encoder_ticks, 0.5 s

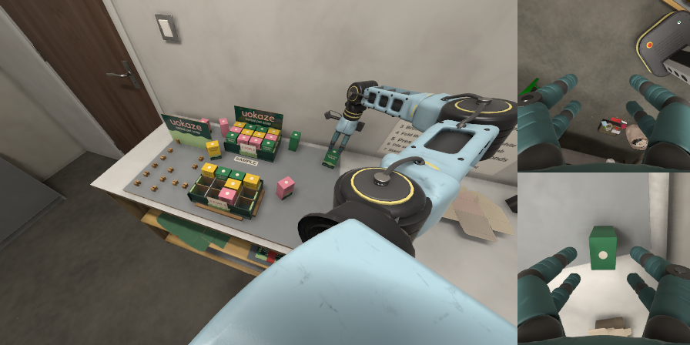R joints 73 109 -89 78 -81 76 -133, 251 -683 132, 0 0 -100, 20 -98 0, 59, tips 19 -38 131, 19 38 131, -19 38 131, -19 -38 131. L joints 96 85 -87 112 -86 98 -103, 403 389 240, 0 -1 -100, -65 -76 1, 58, tips 18 37 131, 19 -37 131, -19 -37 131, -19 37 131. Torso joints 718. Base. Head -46 50. Camera 105 -57 614, 45 -46 -77, -72 -70 0
2874,3284,1030,2937,1128,2908,534,59,19,-38,131,19,38,131,-19,38,131,-19,-38,131,3143,3013,1060,3324,1075,3166,879,58,18,37,131,19,-37,131,-19,-37,131,-19,37,131,718,0,0,2048,1525,2618

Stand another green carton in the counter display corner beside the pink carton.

2870,3270,997,2930,1134,2871,536,50,19,-33,131,19,33,131,-19,33,131,-19,-33,131,3142,3013,1060,3324,1074,3165,879,59,18,37,131,19,-38,131,-19,-38,131,-19,37,131,718,0,0,2048,1526,2618
